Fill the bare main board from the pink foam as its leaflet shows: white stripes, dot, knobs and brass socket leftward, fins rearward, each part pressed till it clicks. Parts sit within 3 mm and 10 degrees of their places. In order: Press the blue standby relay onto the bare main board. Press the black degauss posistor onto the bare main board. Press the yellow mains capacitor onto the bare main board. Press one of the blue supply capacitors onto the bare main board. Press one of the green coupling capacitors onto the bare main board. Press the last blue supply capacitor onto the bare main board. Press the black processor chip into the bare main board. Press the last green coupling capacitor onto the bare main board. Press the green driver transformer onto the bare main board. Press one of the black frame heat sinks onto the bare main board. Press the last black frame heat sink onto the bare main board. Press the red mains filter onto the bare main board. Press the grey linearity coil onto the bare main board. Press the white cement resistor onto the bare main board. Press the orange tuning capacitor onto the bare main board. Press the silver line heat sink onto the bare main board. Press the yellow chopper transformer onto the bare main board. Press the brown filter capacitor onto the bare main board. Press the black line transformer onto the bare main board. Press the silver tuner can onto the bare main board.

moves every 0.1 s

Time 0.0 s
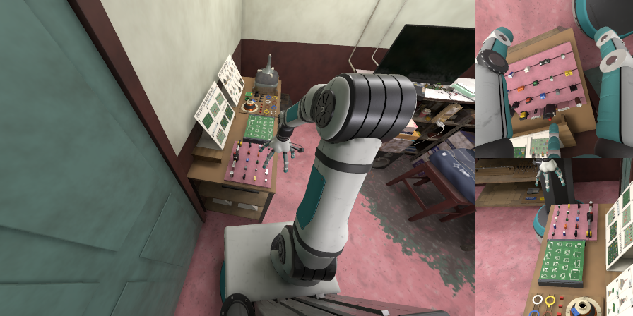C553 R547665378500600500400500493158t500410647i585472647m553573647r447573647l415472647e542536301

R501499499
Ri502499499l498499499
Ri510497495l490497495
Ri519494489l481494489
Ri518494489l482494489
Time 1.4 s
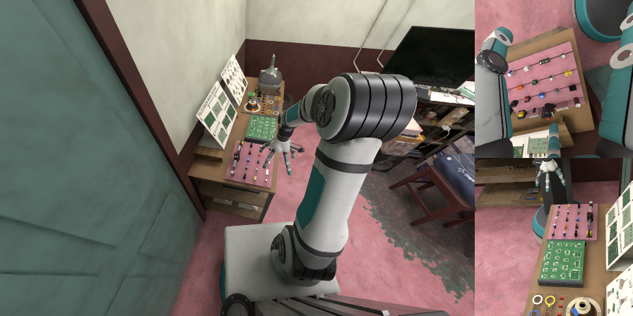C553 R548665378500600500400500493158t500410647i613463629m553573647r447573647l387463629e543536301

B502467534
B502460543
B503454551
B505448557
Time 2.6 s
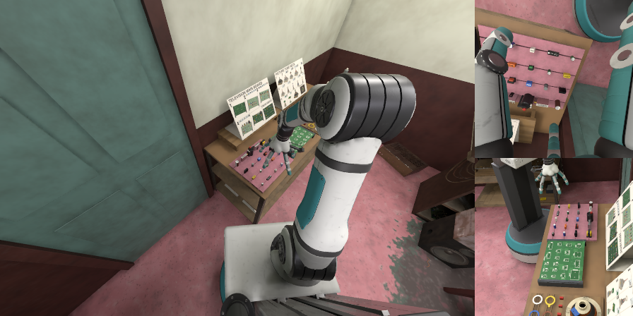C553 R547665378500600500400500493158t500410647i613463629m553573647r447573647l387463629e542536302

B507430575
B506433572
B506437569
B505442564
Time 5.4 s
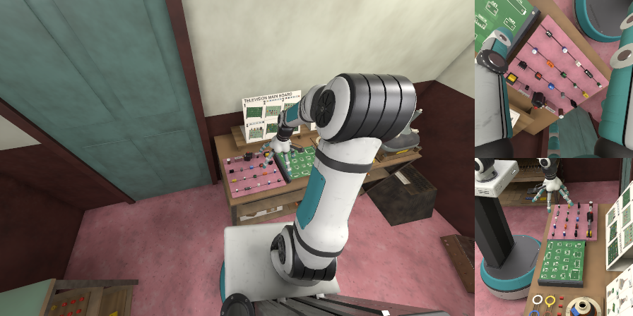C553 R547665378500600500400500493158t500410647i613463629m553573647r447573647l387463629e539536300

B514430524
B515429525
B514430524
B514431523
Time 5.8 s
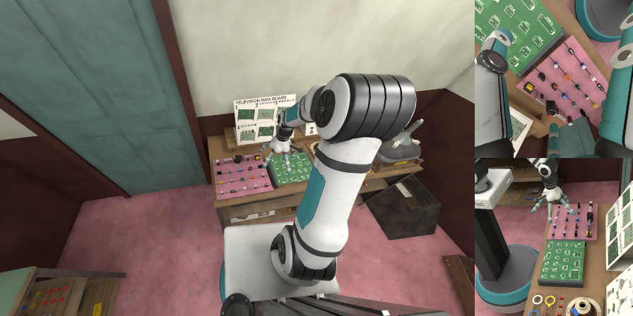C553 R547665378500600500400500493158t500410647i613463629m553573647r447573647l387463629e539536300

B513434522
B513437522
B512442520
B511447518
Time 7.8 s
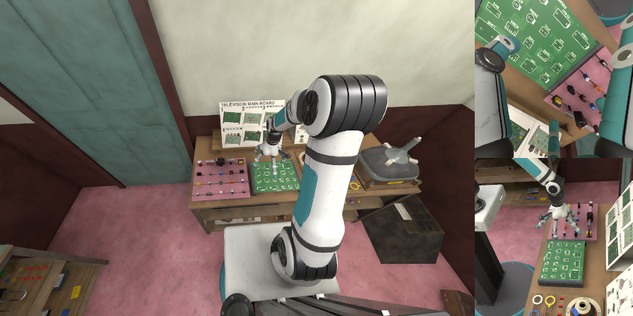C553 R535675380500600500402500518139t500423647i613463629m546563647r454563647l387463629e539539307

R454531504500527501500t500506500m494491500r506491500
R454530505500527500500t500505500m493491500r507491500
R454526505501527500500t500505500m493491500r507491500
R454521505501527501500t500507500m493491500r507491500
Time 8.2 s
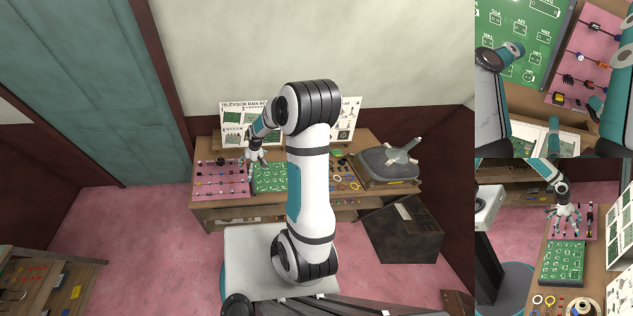C553 R515687382501600500416501555116t500430647i613463629m538552647r462552647l387463629e530546316

R454515505501528501500t500507500m493491500r507491500
R454513506501528501500t500508500m493491500r507491500
R453516505500527501500t500508500m493491500r507491500
R454521505500527501500t500509500m493491500r507491500
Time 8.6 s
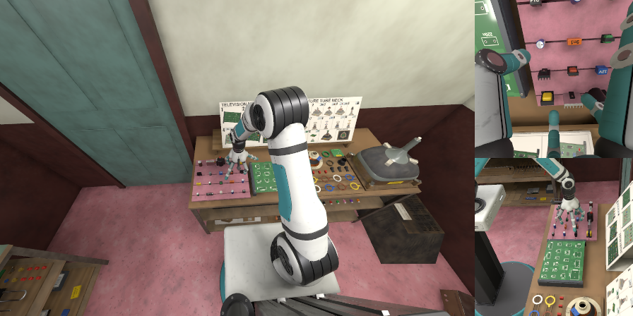C553 R495694385501600500445501583092t500440647i613463629m530542647r470542647l387463629e519553322

R454527505500527501500t500509500m493490500r507490500
R455530505501527501500t500509500m493490500r507490500
R458530504501525501500t500509500m493490500r507490500
R463527504501522501500t500510500m493490500r507490500
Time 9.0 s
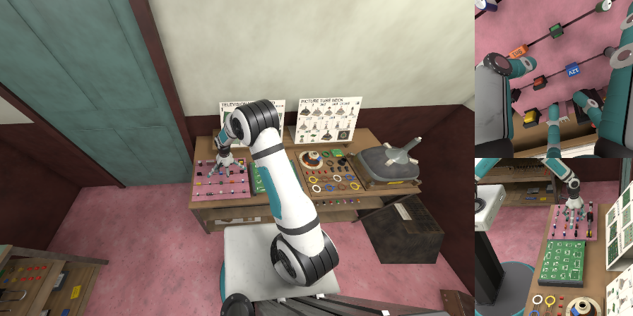C553 R476707387501600500480500598066t500451647i613463629m522530647r478530647l387463629e508565328

R473521503500516501500t500511500m493490500r507490500
R484515501500510501500t500511499m493491499r507491499
R493508500501505501500t500511499m496495499r504495499
R498503499t500511500m497496500r503496500
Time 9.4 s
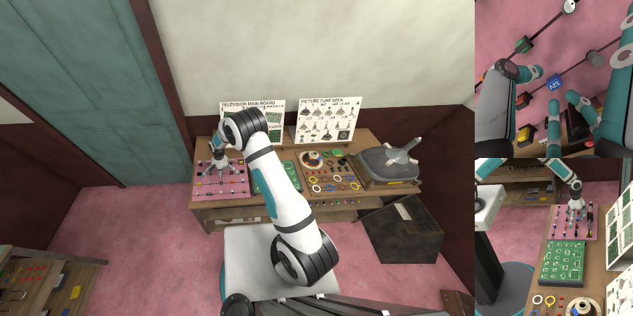C553 R470713388500600500493500600042t500464646i613463629m515521647r485521647l387463629e502572330

R500499500500500500500t500511500m499498500r501498500
Rt500504500
Rt500506497i499501501m496494497r504494497l501501501
Rt500501500i500500499m500499500r500499500l500500499
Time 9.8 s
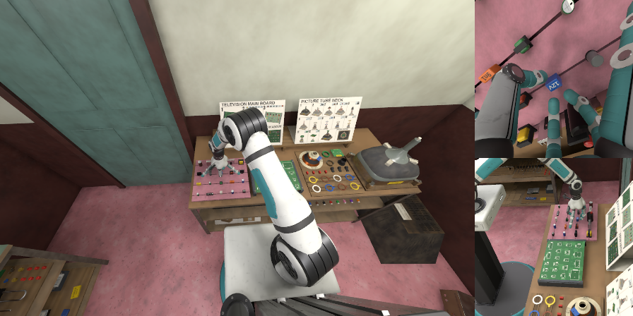C553 R469713388500600500493500600031t500473645i612464630m513518646r487518646l388464630e502573330

Rt500503501i500500499l500500499
R501499499m502502501r498502501
Rt500502499i501500500m499499499r501499499l499500500
R502498498t500502500i500500501m500501500r500501500l500500501
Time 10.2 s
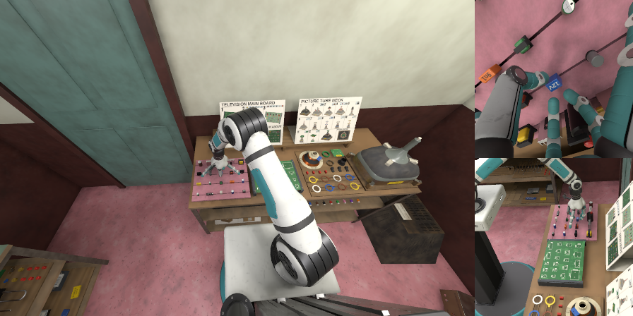C553 R470713388500600500493500600030t500475646i613463629m513518646r487518646l387463629e502573330

Rt500501500i500500501l500500501
hold
hold
R500504499t500501500m499499500r501499500
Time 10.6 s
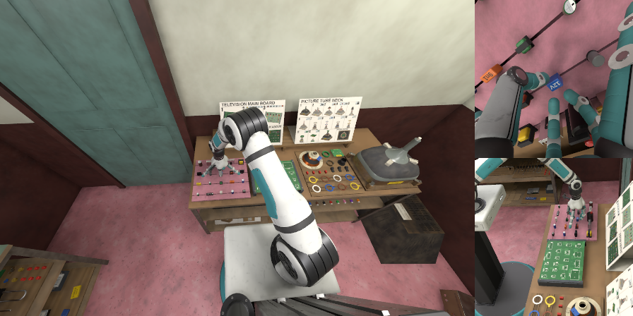C553 R470713388500600500493500600031t500476646i612464630m514519646r486519646l388464630e502572330

R500508499t500505500m497496500r503496500
R500509499
R500507499t500505500m497496500r503496500
Rt500505500m497496500r503496500
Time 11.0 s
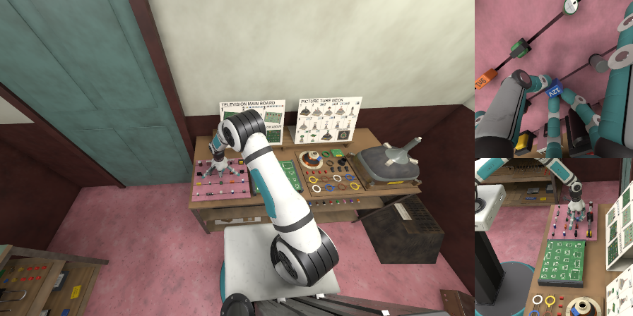C553 R469717387500600500493500600022t500481647i611464631m511515647r489515647l389464631e501575331

R501500499t500505500m497496500r503496500
Rt500505500m497496500r503496500
Rt500501500m500499500r500499500
Rt500509494i500500499m495493495r505493495l500500499
Rt500518487i497501502m490486489r510486489l503501502
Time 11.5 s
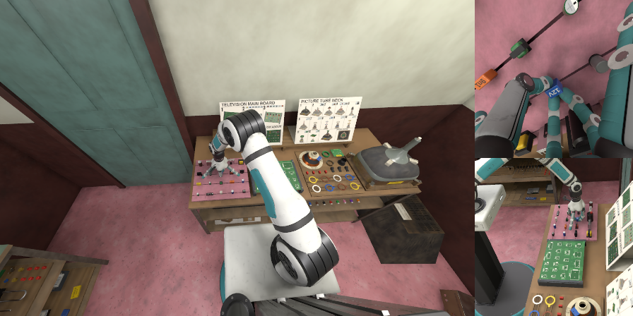C553 R469717387500600500493500600015t500484647i611464631m509513647r491513647l389464631e501575332

Rt500525482i494502505m487481485r513481485l506502505
Rt500523484i494502505l506502505
Ri496501503m489482487r511482487l504501503
R501495499t500522485i498501502l502501502
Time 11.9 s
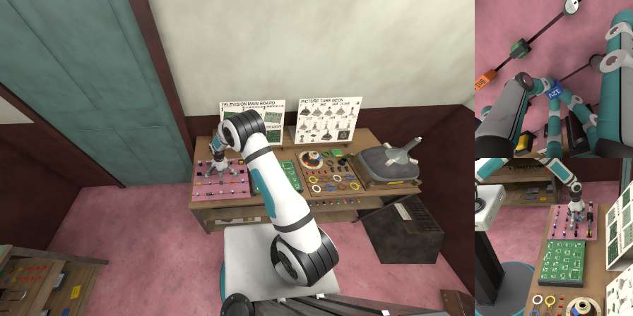C553 R469717387500600500493500600012t500486645i602467639m507512646r493512646l398467639e501575332

R503491499i499500501l501500501
R511483497
R522476495
R536474492
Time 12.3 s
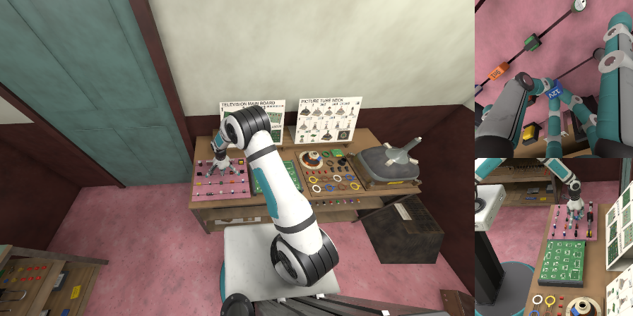C553 R473712387500600500493500600012t500486645i600467640m507512646r493512646l400467640e505569329

R547478490
R553487489
R555494488m490482487r510482487
R555498488
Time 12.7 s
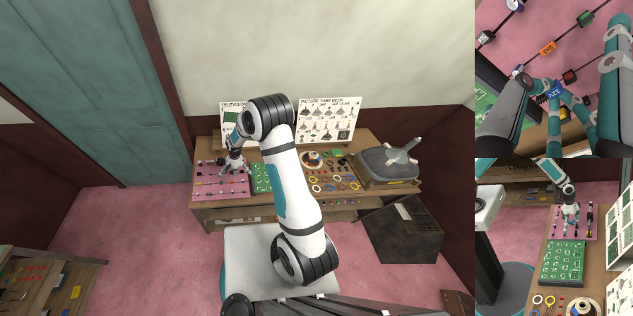C553 R495705382500600500493500600012t500486645i599468640m507512645r493512645l401468640e516559327

R555499488
R555499488
R555499488
R556499488
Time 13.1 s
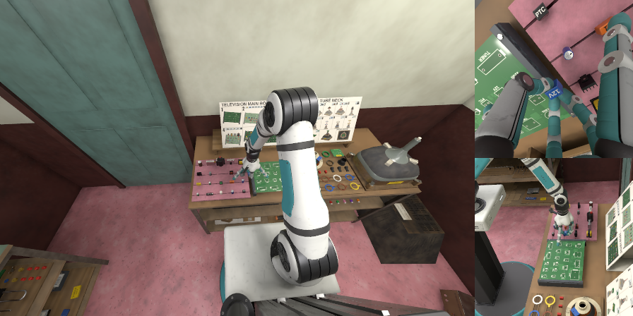C553 R518705377500600500493500600012t500486645i599468640m507512645r493512645l401468640e528555326

R555499488
R549501490m491482487r509482487l500500499
R541504491
R528507494
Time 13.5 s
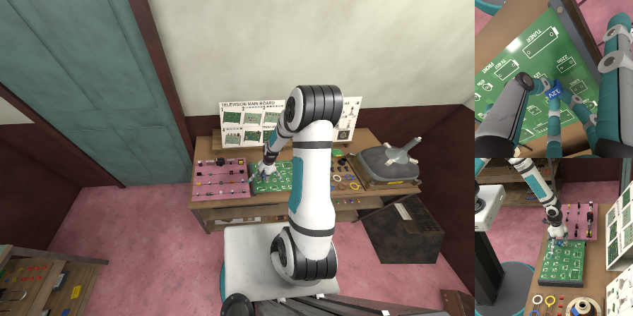C553 R538706373500600500493500600012t500486645i599468640m508512645r493512645l403468642e539553325

R515509496
R506508498
R501505499
hold
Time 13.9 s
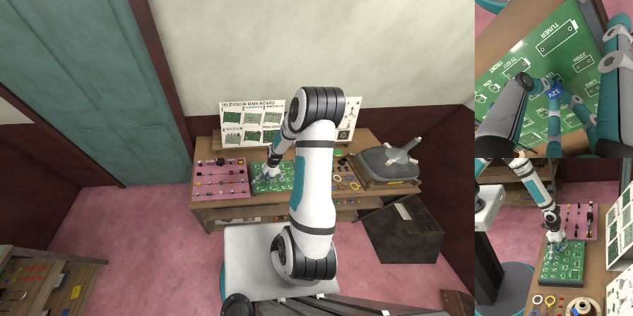C553 R542709372500600500493500600012t500486645i599468640m508512645r493512645l405469643e541555327

Rr508481487
hold
hold
R501500499500501500500
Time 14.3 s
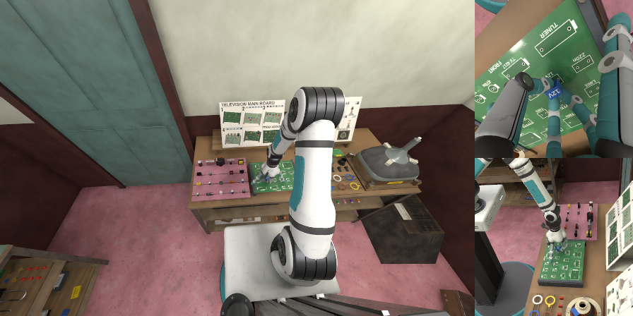C553 R542709372500600500493500600012t500486645i599468640m507511645r492511645l405469643e541555327

R500502498500502500500m492481488
R500503498
R500504499
R501505499
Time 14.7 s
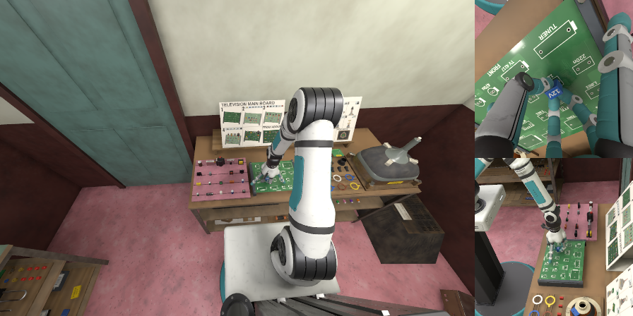C553 R542711372500600500495500600011t500486645i599468640m508511646r492511645l405469643e541556328

R501506499
R501506499
R501507499
hold
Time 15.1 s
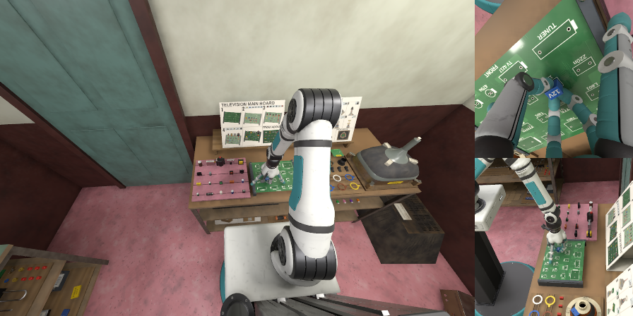C553 R542712373500600500495500600011t500486645i599468640m508511645r493511645l405469643e541557330

R501505498m488484487r511484488
R501501498
R501497498
R501497498
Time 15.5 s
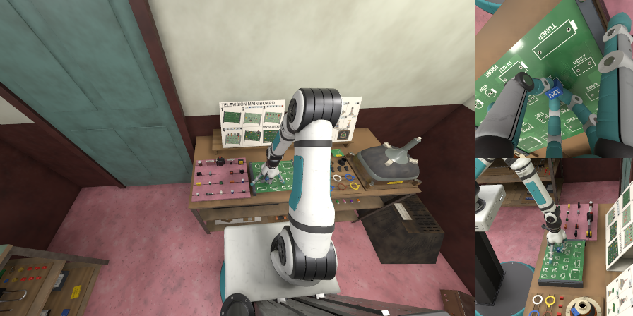C553 R542711372500600500495500600011t500486645i599468640m507512645r493512645l405469643e541557329

hold
Rm489482487r511482487
hold
R501497499t500517489i501500500m492486490r508486490l496499498
Rt500506497m497495497r503495497l499500499
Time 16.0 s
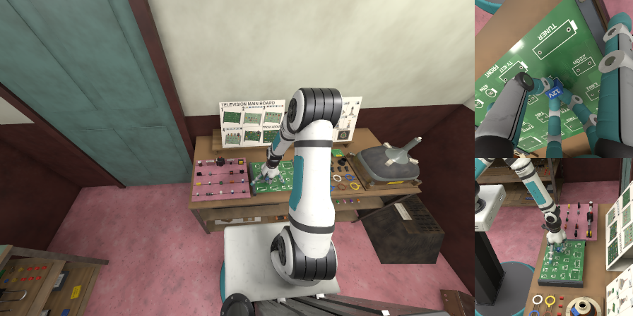C553 R542711372500600500495500600012t500486645i599468640m507512646r493512645l404469643e541556329

R501496499t500499500m500500499r500501500l501500500
Rm500501500l501500501
R501496499t500500499i499500501r499500499
R501494499t500500499i500500501m500500499r499500499
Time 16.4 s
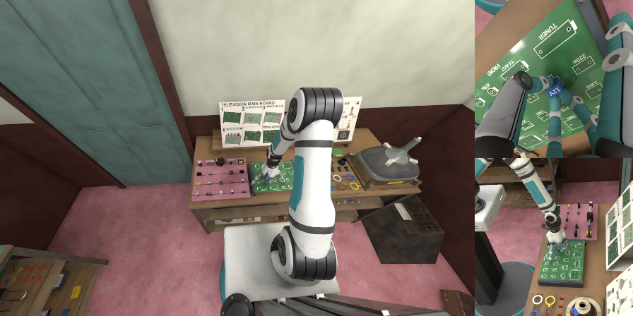C553 R542710372500600500495500600016t500484646i600468640m508514646r492514646l404469643e541556328

R500492499t500497500i502499499m503502500r497502500l498499499
R497487498t500495500m504504499r496504500l497499498
R492483495t500496500
R480486490t500498500i505498496m502502500l494498496
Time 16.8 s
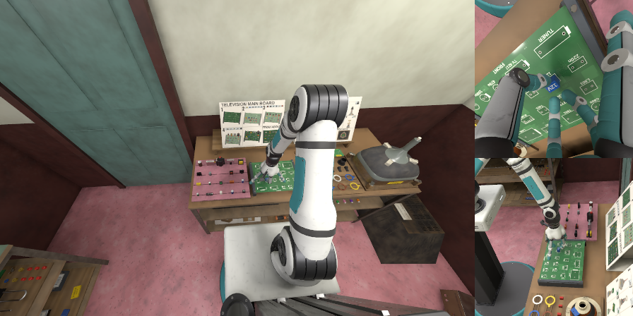C553 R539705371500600500495500600025t500479645i601467639m511517645r489517646l403468642e540552325

R468491484t500499501i507498494m502501501r498501501
R457497480500499501500t500499501i507498494l489497492
R452501477t500499501i508498493l493498495
R451508476i506498495
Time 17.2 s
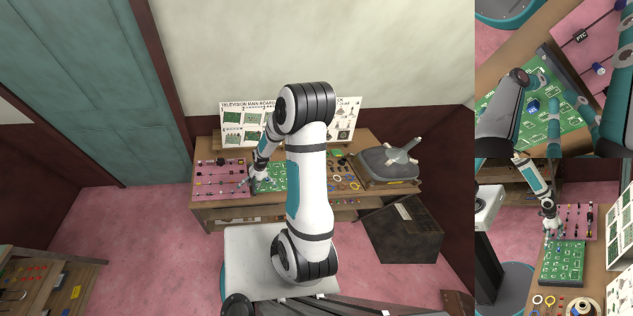C553 R524704364500600500494500600028t500478646i608465633m513518646r487518646l395466636e530549321

R453513477500499500500t500499500l493498494
R463518481i502499498l495498495
R475518487l495498495
R488513493l497499497
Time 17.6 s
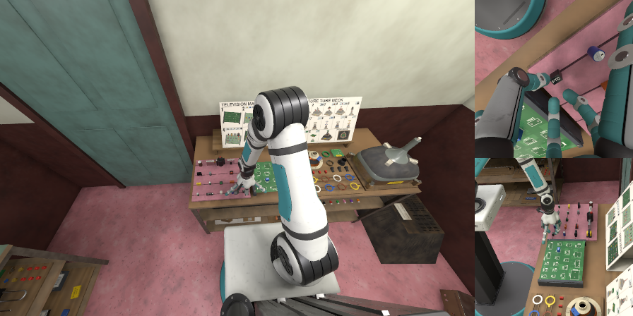C553 R507712356501600500493500600028t500477646i611464631m513518646r487518647l389464631e519553322

R496507497i502500498
R500503499
Ri503499497
hold
hold
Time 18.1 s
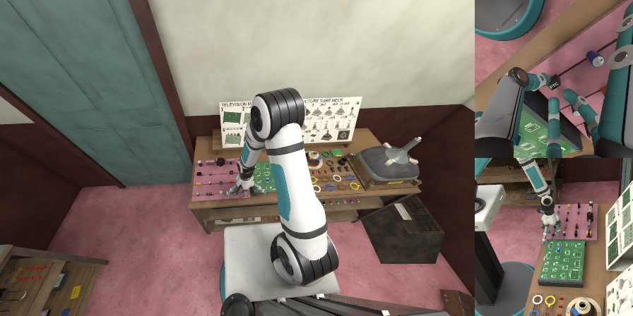C553 R506713355500600500493500600028t500477646i611464631m513518646r487518647l388463629e518555323

R500503498500501501500t500503500i501499498m499498500r502497500
R500508498t500505500m498497500r503496500
R500509498500501500500r503496500
R500507499t500505500m497497500r503496500
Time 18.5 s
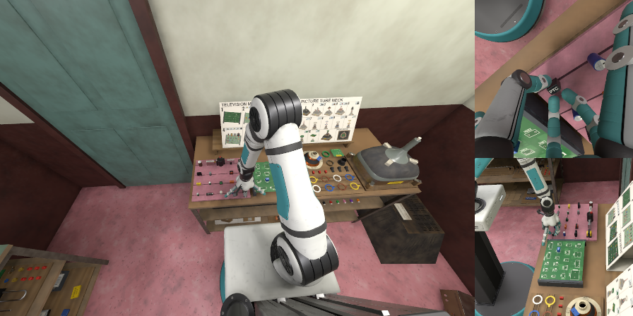C553 R506716355500600500494500600021t500482646i609464633m512516646r489515647l388463629e517557325

R501504499t500505500m497497500r503496500
R501501499t500505500i504499496m497497500r503496500
Rt500505500m498496500r503495500
Rt500500499m498496500r500499499
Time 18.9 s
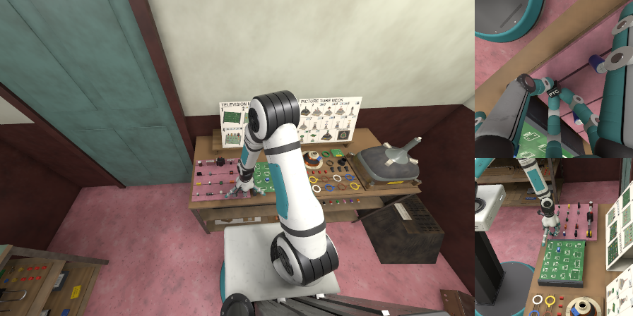C553 R506717355500600500494500600014t500486647i608464633m509513647r492512647l388463629e517557326

Rt500505497m498497498r503495497
Rt500514491i502500498m493490493r508489492l504501504
Rt500523485i499501501m489485488r512483487l506502505
Rt500525483i496501503m488483486r513481485l506502505
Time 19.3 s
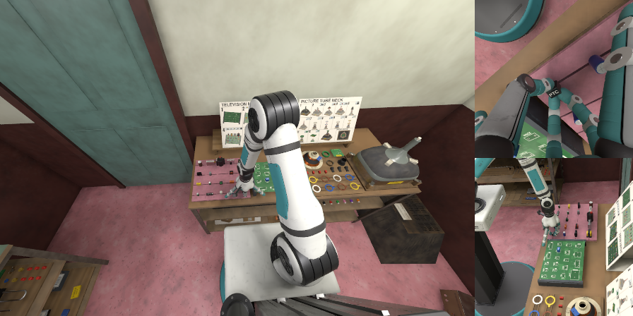C553 R506717355500600500494500600010t500487646i608465634m508511646r493511647l389464631e517557326

R501498500i495501504l506502505
R501496500t500523484i496501503m489483487l506502505
R501492500l506502505
R503484500i499501501r511480485l506502504
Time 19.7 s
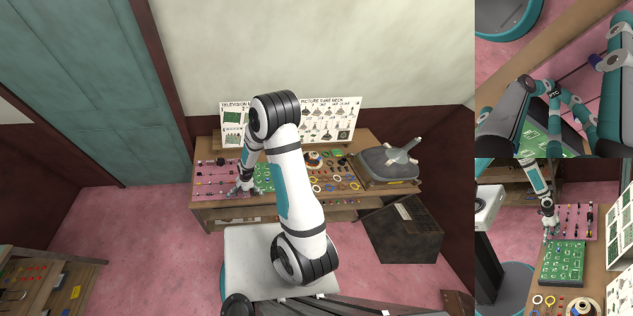C553 R506716355500600500494500600009t500488646i601467639m507511645r494511646l396466637e517556325

R507476502
R518472505i499501501m490483487l503501502
R530473510l505502503
R541481514
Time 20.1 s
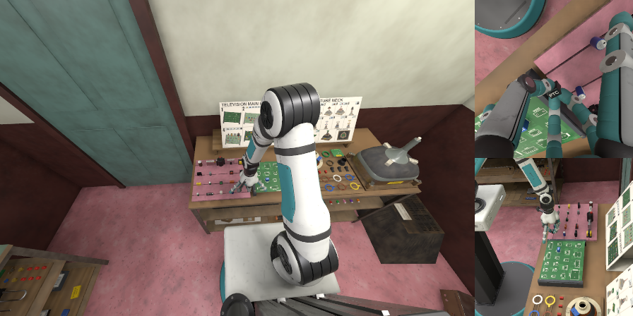C553 R511706357500600500494500600009t500488646i600468640m507511645r494511646l401468641e524549319

R548489517
R550495518500499500500l503501501
R551498518
R551500517l503501501
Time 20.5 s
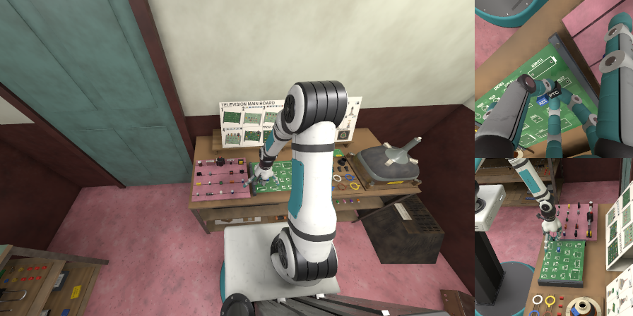C553 R533702365499600500493500600009t500488646i600468640m507511645r494511646l407470644e537548320

R549501517l504501502
R543504515
R536509513
R523513508
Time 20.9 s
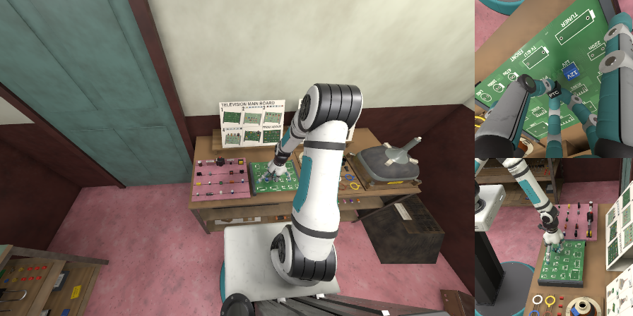C553 R550704371499600500493500600009t500488646i600468640m507511645r494511646l411471645e547552324

R511514503r510479485
R504510500
R501505500
R500502499
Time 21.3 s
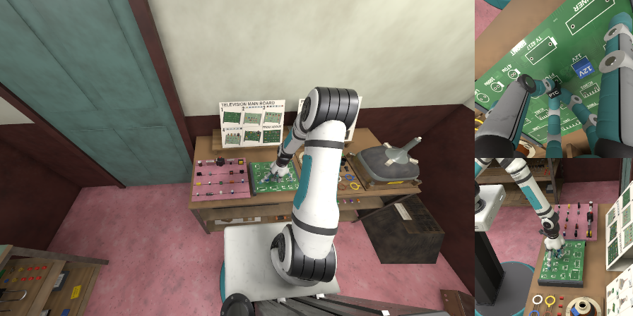C553 R554709373499600500493500600009t500488646i600468640m507511645r493511646l411471645e548556327

R500500499
hold
hold
R501501499500498500500
